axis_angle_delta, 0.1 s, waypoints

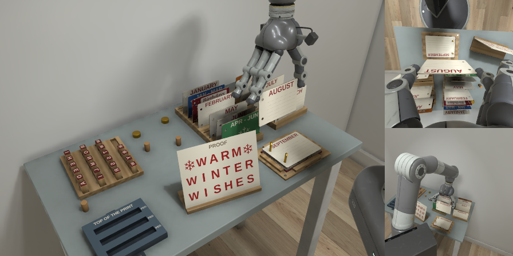R 272 -370 201, -5 18 -98, 81 58 7, 133, tips 0 -81 176, 30 117 163, 0 75 178, -30 113 167. Base. Camera 445 464 692, 5 -80 -60, -100 -4 -2

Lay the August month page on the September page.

position: -3.5 3.3 -0.8; rotation: 0.72 0.69 -0.01 0.8; gripper: 11.7; thumb: 0.0 0.3 0.1; index: 0.0 0.1 -0.1; middle: 0.0 -0.5 0.1; ring: 0.0 0.4 -0.3
base: 0.0 0.0 -0.1
